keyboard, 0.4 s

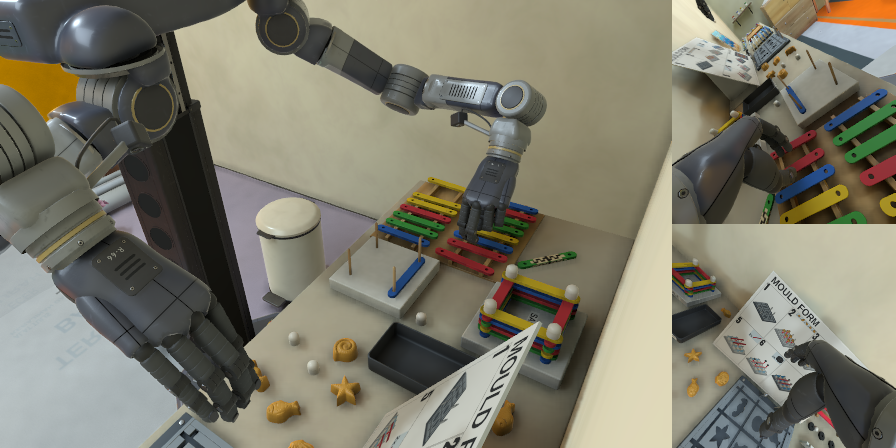R -153 344 280, 0 100 0, 90 0 -43, 96, tips 15 -12 123, 21 106 124, 4 106 125, -13 107 122, -28 104 102. L 221 551 726, 0 100 0, 59 0 81, 23, tips 15 -28 125, 24 -65 126, 6 -66 126, -10 -40 66, -21 -39 59. Base. Camera 1397, -4 58 81, 100 7 0

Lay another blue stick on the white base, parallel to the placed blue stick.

L> d15 f18 w22 x3 thumb 0 -2 -1 index 0 1 -1 middle 0 2 -1
